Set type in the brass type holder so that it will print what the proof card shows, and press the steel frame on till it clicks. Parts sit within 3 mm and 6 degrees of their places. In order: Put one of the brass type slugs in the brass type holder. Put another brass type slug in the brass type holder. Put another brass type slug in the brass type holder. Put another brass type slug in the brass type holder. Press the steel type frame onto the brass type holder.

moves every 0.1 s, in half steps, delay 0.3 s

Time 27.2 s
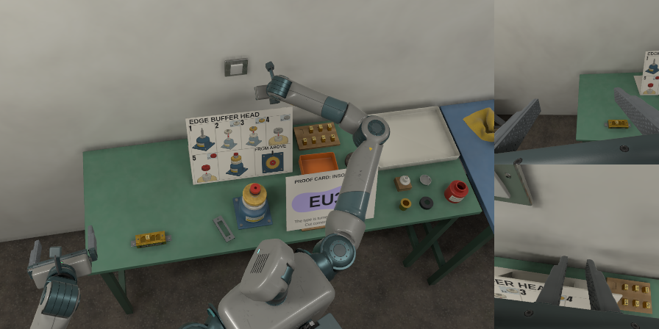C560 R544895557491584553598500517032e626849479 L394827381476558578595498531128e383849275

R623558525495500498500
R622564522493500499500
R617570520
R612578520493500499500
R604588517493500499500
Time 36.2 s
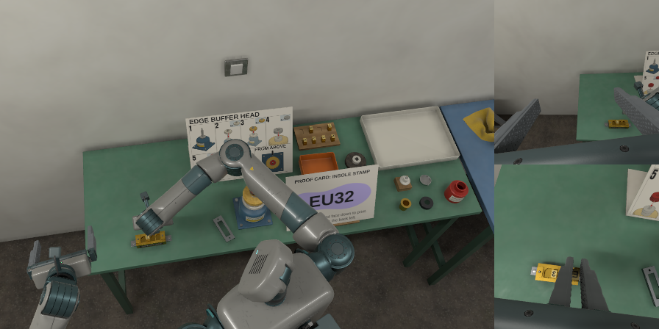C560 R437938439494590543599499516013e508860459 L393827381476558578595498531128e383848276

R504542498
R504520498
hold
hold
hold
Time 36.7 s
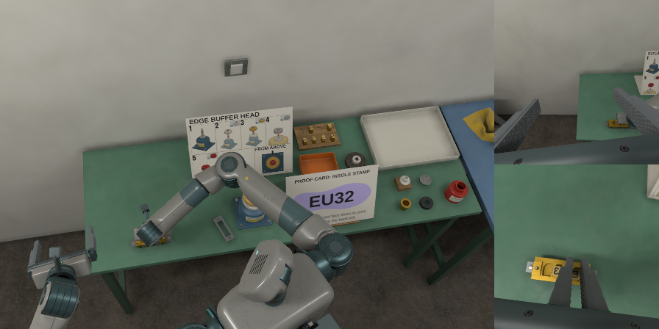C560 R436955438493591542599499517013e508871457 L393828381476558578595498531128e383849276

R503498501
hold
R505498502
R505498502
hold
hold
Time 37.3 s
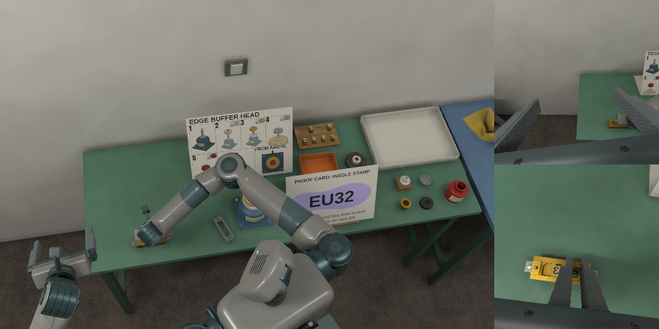C560 R436955438493591541599499517013e508871457 L393827381476558578595498531128e383849276

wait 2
R504502500501500502500
R504504500
R504508500
R502510499
R502510499
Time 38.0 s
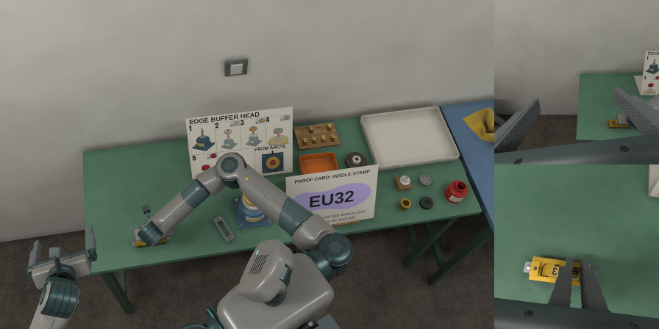C560 R436956439493591542599500517013e508871458 L393828381476558578595498531128e383849276

R504512498
R504512500
R504510500
hold
hold
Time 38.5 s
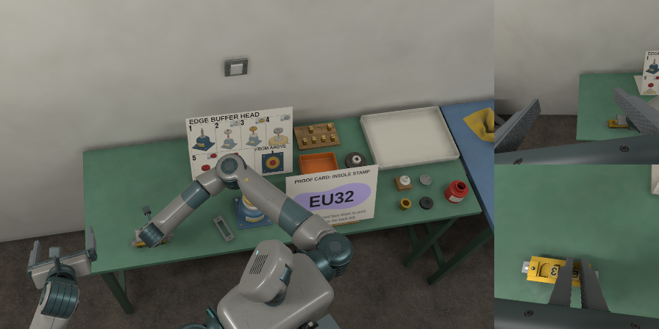C560 R436959439493591542599500517013e508873457 L393828381476558578595498531128e383849276

R504502500500500500513
hold
hold
hold
R502496499
R502476499
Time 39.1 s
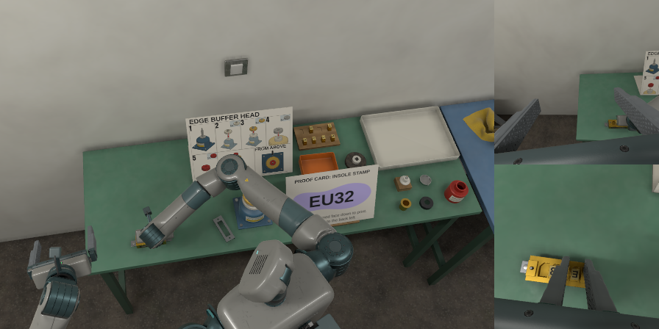C560 R436959439492591542599500517026e508874457 L393827381476558578595498531128e383849276

R503448501500500500510
R506412508500496500500
R511386515502492499500
R519374531503486501500
R526374548505482502500
R536384565505480502500
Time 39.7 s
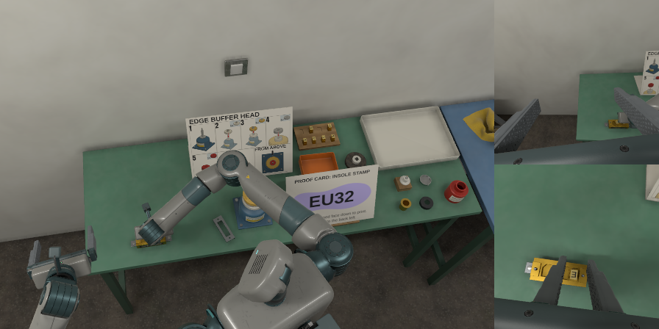C560 R437947440492590542598500519036e510866460 L393828381476558578595498531128e383849276

R542392578507478501500
R549404588505478502500e591430555
R552414595505478502500
R557422602505478502500
R559430605505478502500
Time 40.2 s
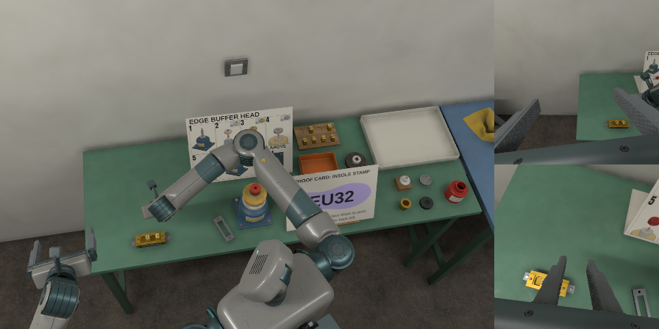C560 R444923454484588544594500534036e525849471 L393827381476558578595498531128e383849276

R564438607505478502500
R568444607505478502500
R575450607505478502500e628482534
R580454604505478502500e631486528
R585460600503478503500e635492522
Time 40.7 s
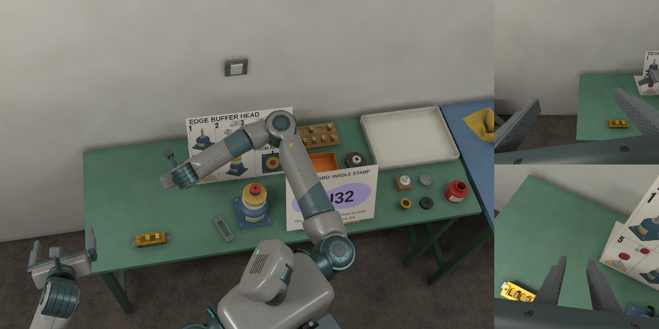C560 R456908476475587543587500549036e551841482 L393827381476558578595498531128e383849275

R590464597503478503500e639500516
R594470596503478503500
R598472594503478503500
R600478591503480503500
R604480589503480503500e631518489
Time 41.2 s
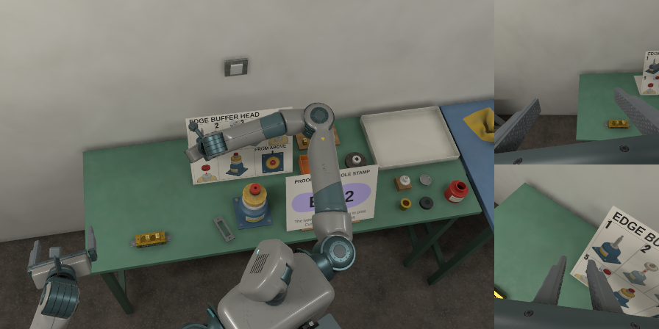C560 R474900498466585541577500563036e581839486 L393827381476558578595498531128e383849275

R607484586503478503500e626518482
R609486585503478503500e617520478
R610490582502478504500e611524474
R611492579501478502500
R612494579501478502500
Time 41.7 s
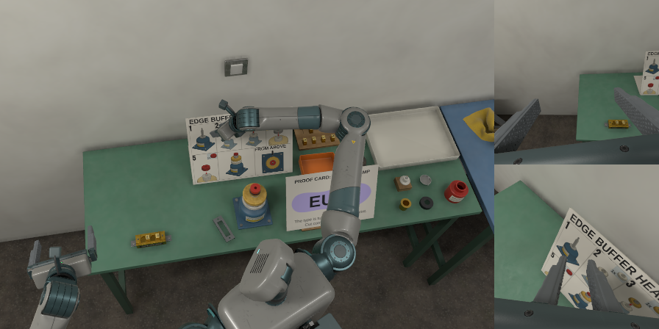C560 R497896518458583537566500575036e610843484 L393827381476558578595498531128e383849275

R613496576501478502500
R614498573501478502500
R615498571501478502500
R616498568503478501500
R618498567502478499500e542512477
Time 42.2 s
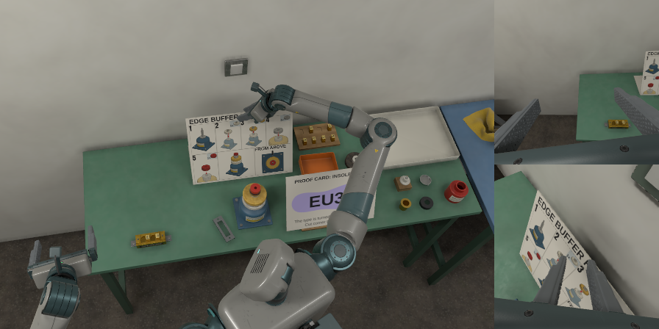C560 R521895535451582529552501585036e629849477 L394827381476558578595498531128e383849275

R621498564502478499500
R622496561500478500500
R624498556500478500500
R628500550502478499500
R630498540502478499500
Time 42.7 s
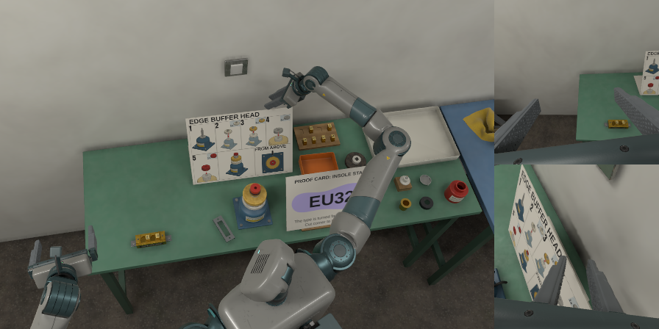C560 R546895549447582521537501593036e639852472 L394827381476558578595498531128e383849276

R632498530501478497500
R636498513501478497500
R635502498501478497500e513496494
R629524483501478497500
R617550473500478496500
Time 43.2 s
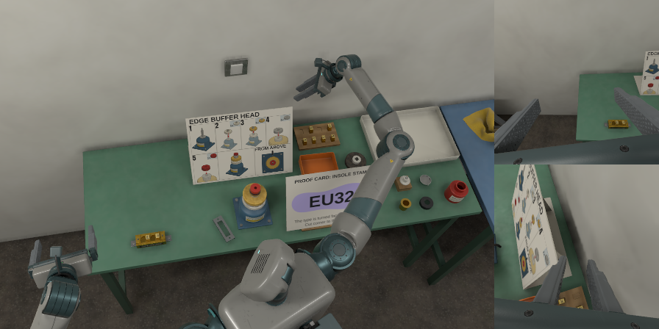C560 R575895558444582512521500598036e641854471 L394827381476558578595498531128e383849276

R595584472498478496500
R573606476498476496500
R551624481498476496500
R537630485500478496500
R527634488500478496500
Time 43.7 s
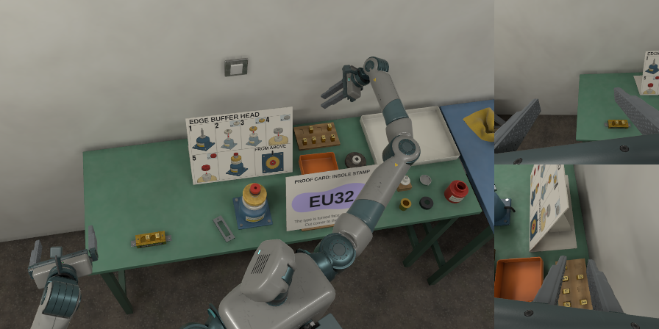C560 R598907554444583502504500600036e646858468 L394827381475558578595498531128e383849275

R519634489501478497500
R513632490501480497500
R509624491501484497500
R506604495501490497500
R503582497
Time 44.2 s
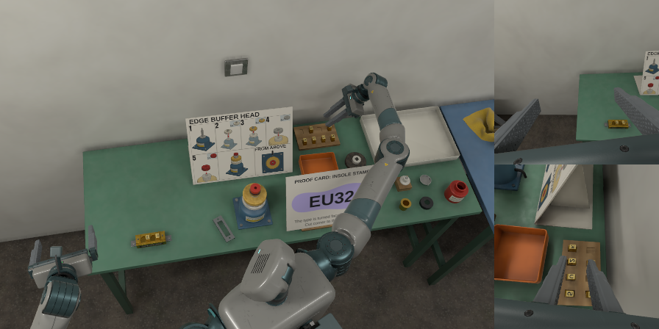C560 R604937551446584493487501599036e639869472 L394827381476558578595498531128e383849276

R501550497
hold
hold
hold
hold
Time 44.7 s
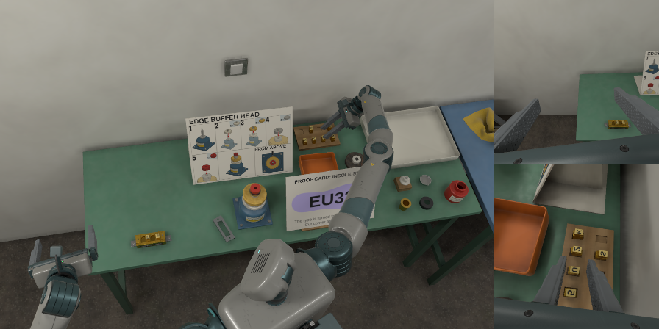C560 R605953551447584490483500599036e632877475 L394827381476558578595498531128e383849276

hold
hold
R498496496
R498496495
R497496493
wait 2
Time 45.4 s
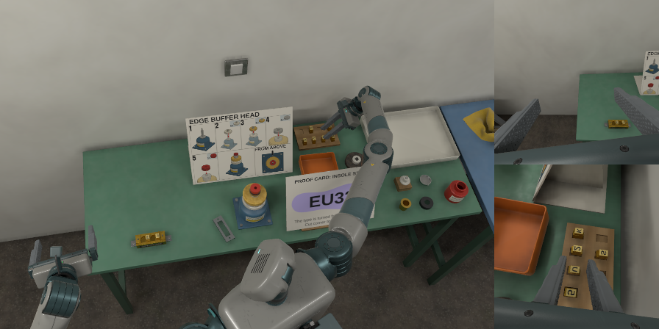C560 R605953551447585491483500599036e633877475 L394827381476558578595498531128e383849276

hold
R500516500
R500534500503498501494
R500542500
R500534500
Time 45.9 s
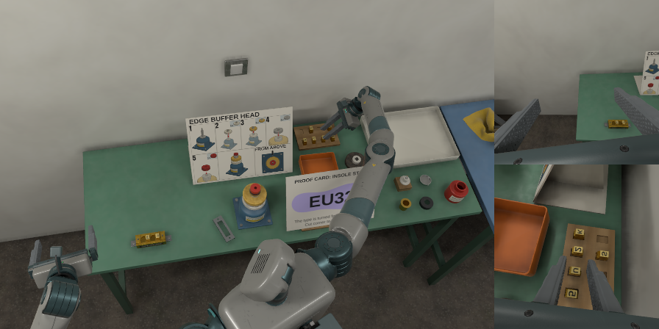C560 R605954551447585491483500599036e633877474 L394827381476558578595498531128e383849276

R499520498500500500500
R499508498
hold
hold
hold
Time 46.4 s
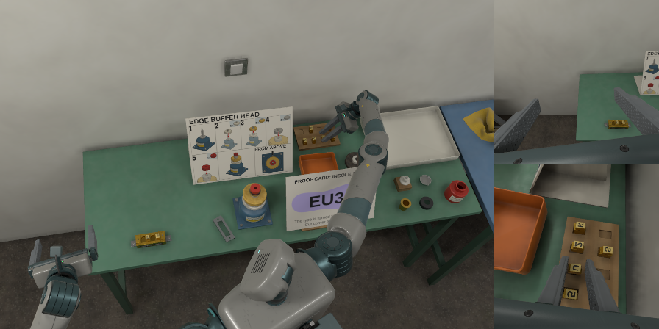C560 R605961551447584491482500598030e629881476 L394827381476558578595498531128e383849276

R500498496500500500478
hold
R501498497
hold
R501488497
R501468497
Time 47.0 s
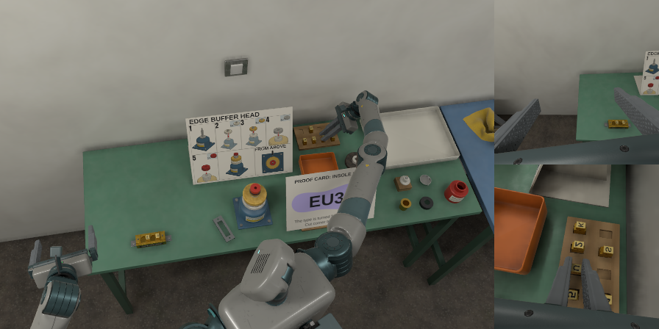C560 R605961551447584491482500598017e629882476 L394827381476558578595498531128e383849276

R498436495e535456491
R491406491e548436485
R478386479e562432476
R458380466
R437386454499500503500
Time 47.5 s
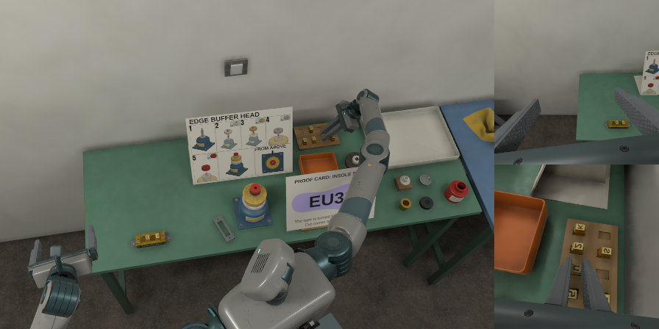C560 R604955551447585491482500598017e634875474 L394827381476558578595499531128e383849275

R422396443500500504500
R409410436
R401422431
R400436429497500503500
R403446432
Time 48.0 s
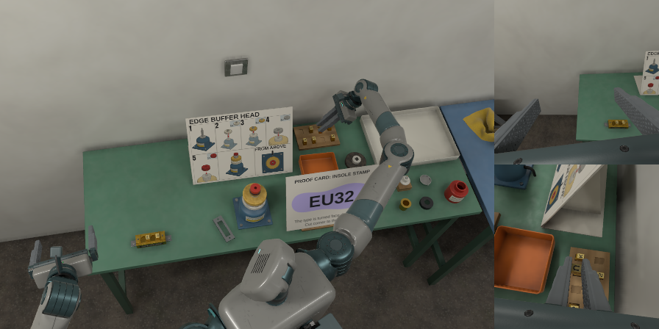C560 R593931543447584491483499598017e649864466 L394827381475558578595498531128e383849275

R411456435
R412460437500498504500
R409464434e499490503
R400466429e493490508
R390466422499500503500e485490516
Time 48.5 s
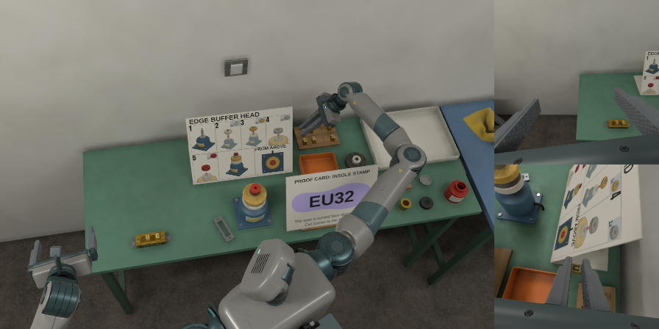C560 R572919529446584491483500599017e653861462 L394827381476558578595498531128e383849275

R387470420e477494517
R384474419e471494522
R387478420499500503500e464492527
R386482418e454492534
R386484418e447492537
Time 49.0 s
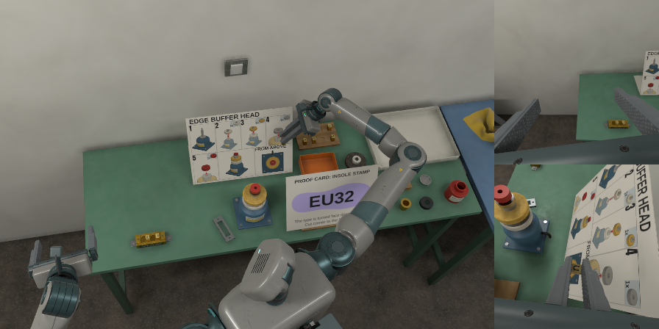C560 R549913514445583491483499598017e650860465 L394827381476558578595498531128e383849275

R385490416e441494540
R386492418e429490543
R386496418e421488544
R384498419
R386502418
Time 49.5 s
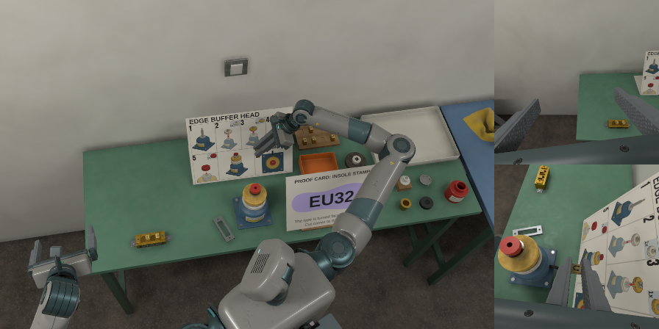C560 R524910497445583491483500599017e639858473 L394827381476558578595498531128e383849275

R386504418
R387508420
R387512420e383492538
R387514420
R389518419500500500500
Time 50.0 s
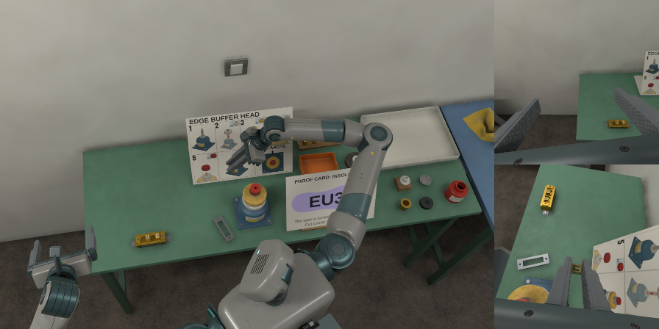C560 R499910479445583491483500599017e618856482 L393827381476558578595498531128e383849276

R389522419
R389526421500500500500e363506514
R390530422 Le498502501
R392536422502500499500
R395540423
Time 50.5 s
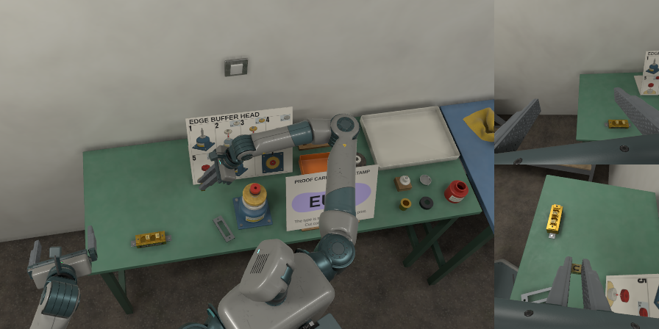C560 R473915462445583490483500599017e590855488 L393828381475558578595498531128e383849275

R397548424
R399556427500500500500
R402566430
R412578437500500500500e388554465
R425594446502500499500e405560464
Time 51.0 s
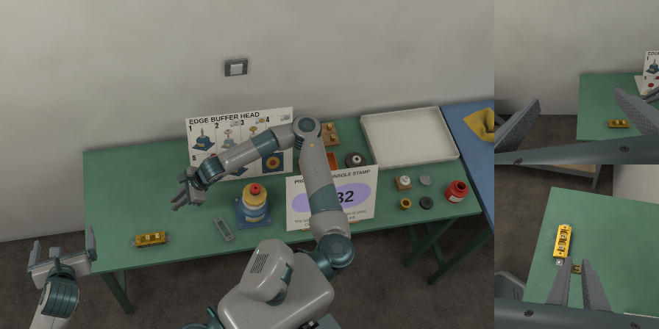C560 R449924446446584491482500598017e560860486 L393828381476558578595498531128e383849275

R445602461e425564466
R468600477
R487586491
R499568498
R504544500
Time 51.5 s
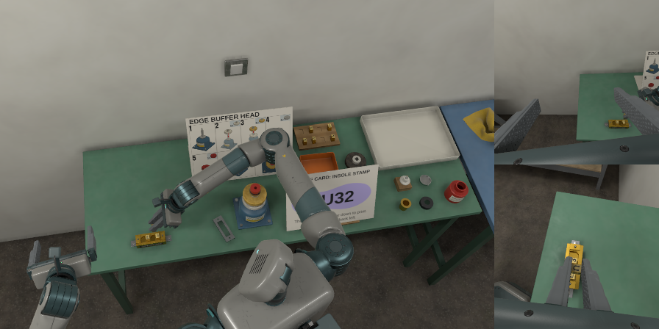C560 R432943434448585491482500598017e541873479 L393828381476558578595498531128e383849276

hold
hold
R503500501
hold
hold
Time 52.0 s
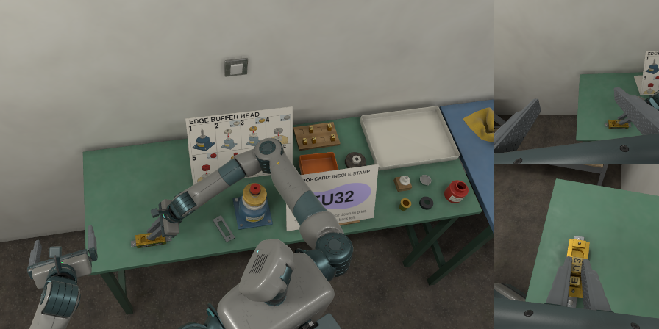C560 R431955433447584491482500598017e540880478 L393827381476558578595498531128e383849276

hold
hold
R504498500
hold
R504498500
R504498500
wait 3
R502500499
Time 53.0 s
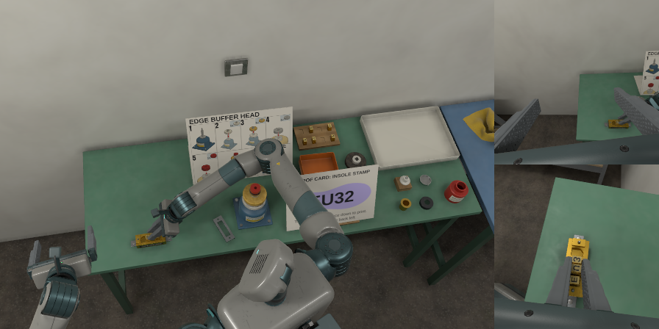C560 R431955433447584491482499598017e541880478 L393827381476558578595498531128e383849276

R502504499
R502506499
R502508499
R502510499
R504512498
R504512500
R504510500
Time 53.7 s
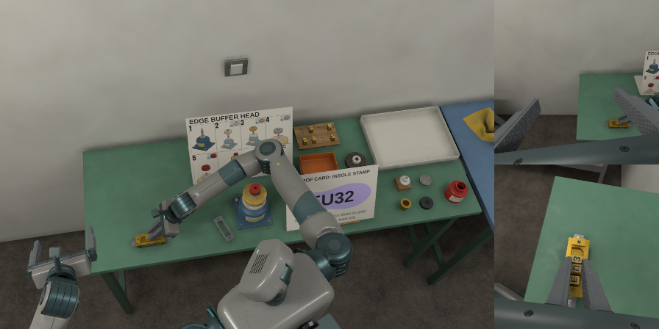C560 R431956433447584491482500598017e540882477 L393827381476558578595498531128e383849276

R503506501
hold
R504502498499500498500
hold
hold
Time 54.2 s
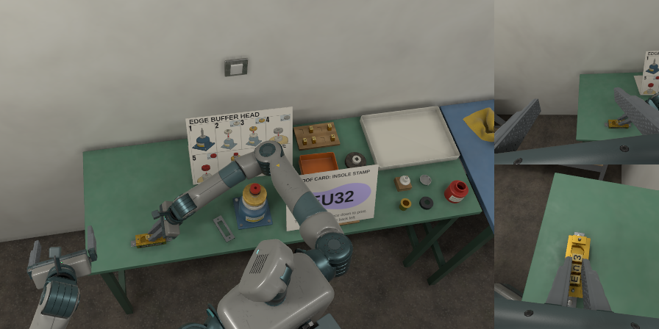C560 R431959433447584491482499598017e541883477 L393827381476558578595498531128e383849276

hold
R502498499500500500500
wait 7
R502498499500500500513
hold
hold
R504482498
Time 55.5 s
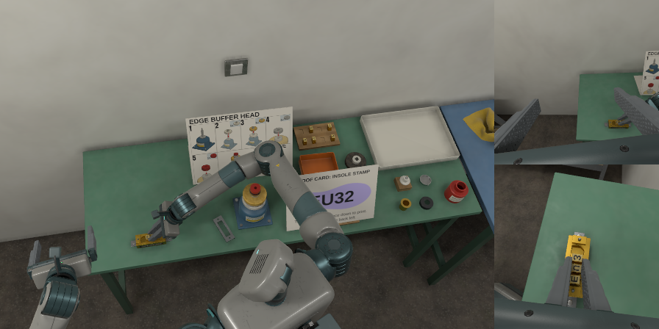C560 R431959434447585491482500598017e540883477 L393827381476558578595498531128e383849276

R504458500498500501506
R511424504
R518396510
R531380521e534418526
R550378532499500503500e550416528
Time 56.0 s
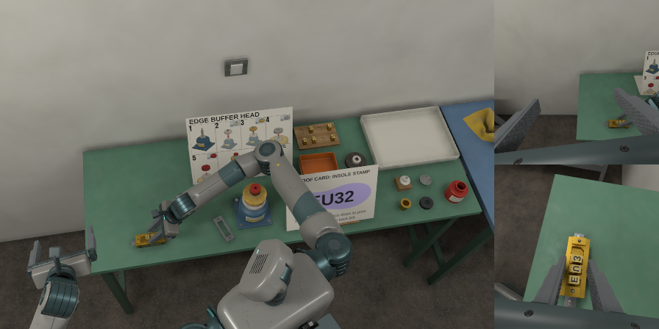C560 R431955434447585490482500598036e541880478 L393828381476558578595498531128e383849276

R566386545
R581398553
R592410562
R598422566498500501500
R602432570499500503500e625458518
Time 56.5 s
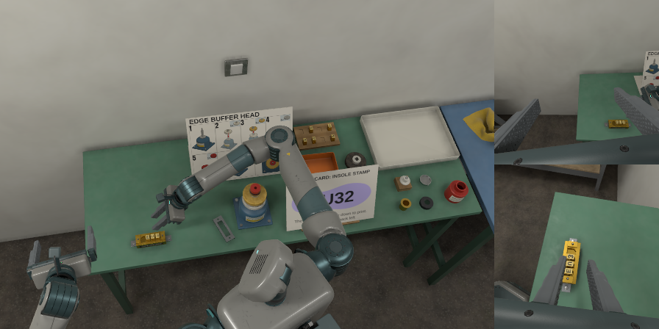C560 R440930440446584490483500598036e554863485 L393827381476558578595498531128e383849276

R606440573e628468512
R609448576e630474505
R610454578e629484499
R612462579e633492493
R612468579498500501500e629496485
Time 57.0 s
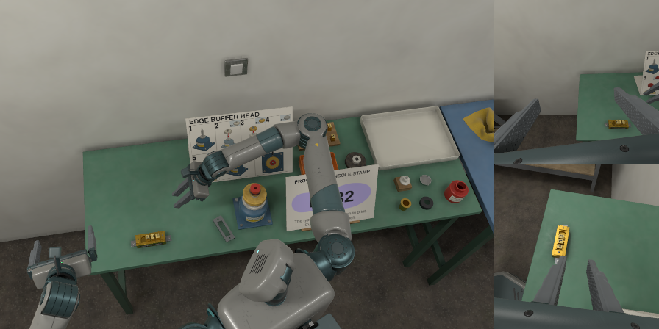C560 R461915455445583490483500599036e582855488 L393828381476558578595498531128e383849276

R615472580
R615476580
R616480581500500500500
R615484580
R615486580
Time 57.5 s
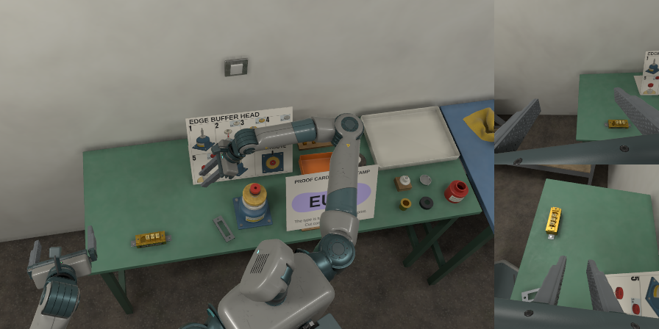C560 R485907472444582490483501599036e610854485 L393827381476558578595498531128e383849275

R615488580e590504461
R618492581500500500500e583502460
R618494581
R616496581
R615498580
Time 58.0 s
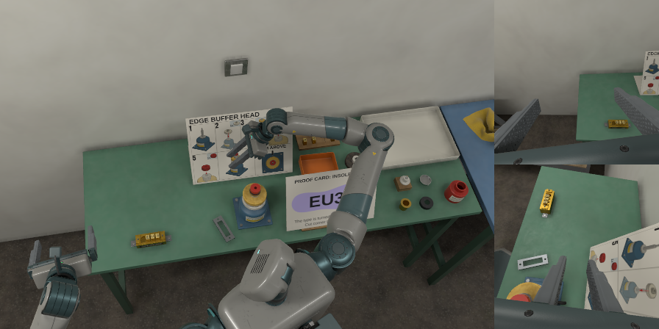C560 R510904489444582489483501598036e632856476 L393827381476558578595498531128e383849276

R615498580
R615500580
R615500580
R616500581
R618500581501500497500e516496486
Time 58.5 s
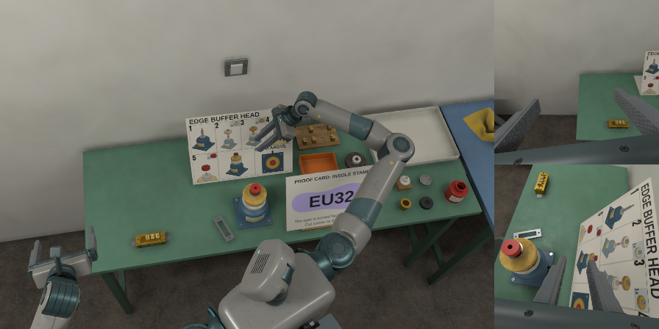C560 R535904507444582489483501598036e645858468 L394827381476558578595498531128e383849276

R615498580
R615498580503500497500
R615498580
R615500580
R615500580501502497500
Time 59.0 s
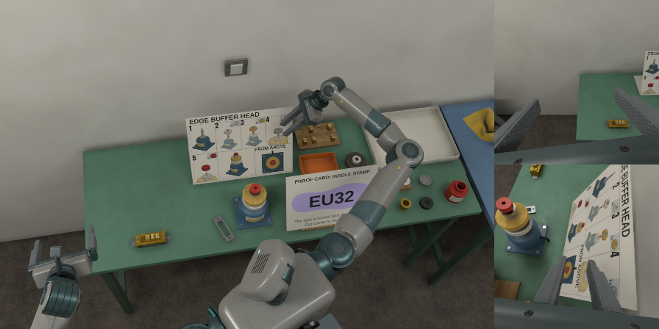C560 R560904525444582489482501598036e650858465 L394827381476558578595498531128e383849276

R606522573500502496500
R592554564
R570590547502500495500
R549616535e473528519
R531630521502500495500
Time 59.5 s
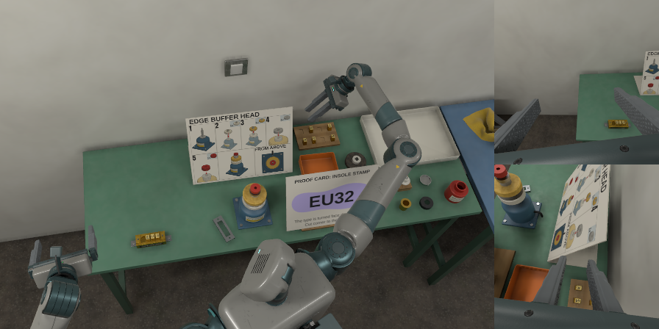C560 R585906542445583489483501599036e645859468 L394827381476558578595498531128e383849276

R521636512
R514636507
R508630503503502497500
R505614502
R502592499
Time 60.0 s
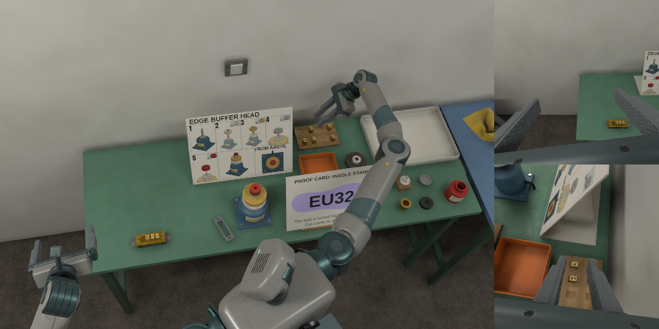C560 R594932548447584490482501598036e640867472 L394827381476558578595498531128e383849275

R502560499
R501530497
hold
hold
hold
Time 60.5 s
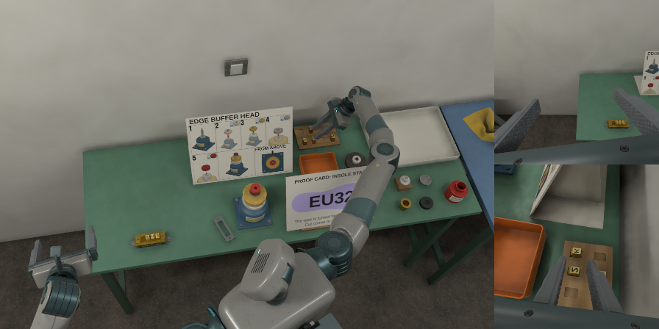C560 R595953549447585491483501599036e636875473 L394827381476558578595498531128e383849275

hold
hold
R498498496
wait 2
R498496496
hold
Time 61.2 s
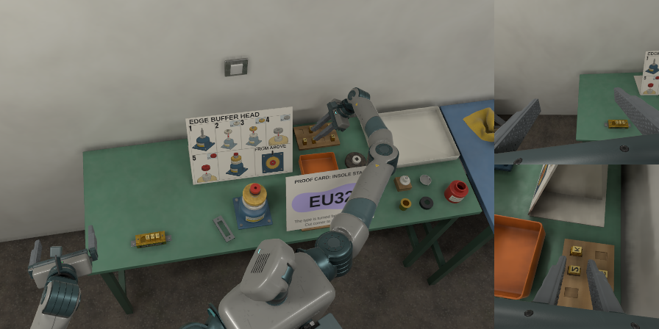C560 R594954549448585491483500599036e637875473 L394827381476558578595498531128e383849275

hold
R499500498
R499516498500498500500
R499534498500498500494
R499540498500498500500
R502532499500500500497
R501520497
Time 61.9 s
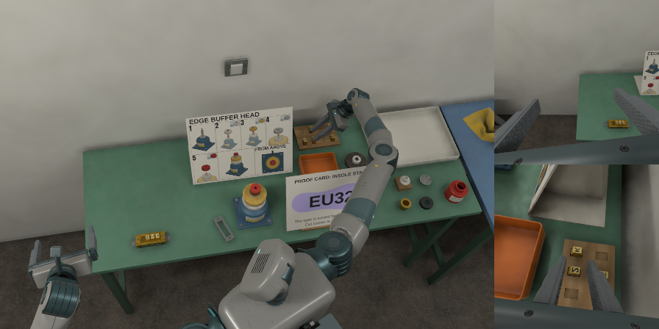C560 R594956549448585490483500598032e635877473 L394827381476558578595498531128e383849275

R501508497
hold
hold
R500498500500500500480
hold
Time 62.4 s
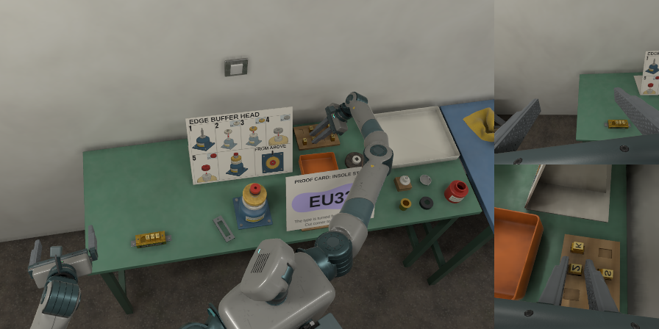C560 R594961549448585490483501598029e633879474 L394827381476558578595498531128e383849275

hold
hold
R501496497
R501478497
R501456497
R500422496
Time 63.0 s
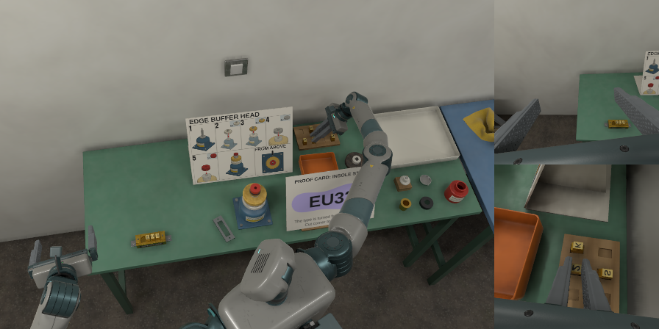C560 R594961549448585490483501598017e633880474 L394827381476558578595498531128e383849275

R498396496
R496376495501498502500
R492366493e522442495
R488362488499500503500
R482364484499500503500
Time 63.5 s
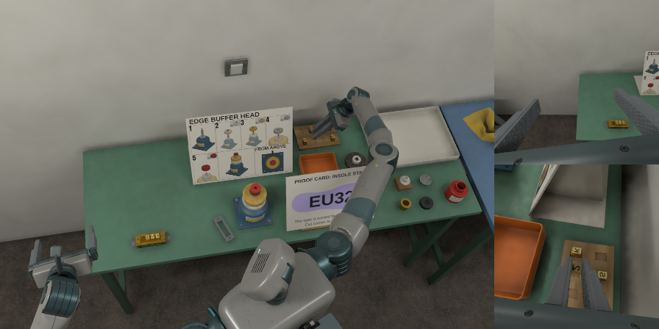C560 R594948549448585490483500598017e638872472 L394827381476558578595498531128e383849275

R470368476499500503500
R454378466500500504500
R431410450
R412444437
R402474430497498503500
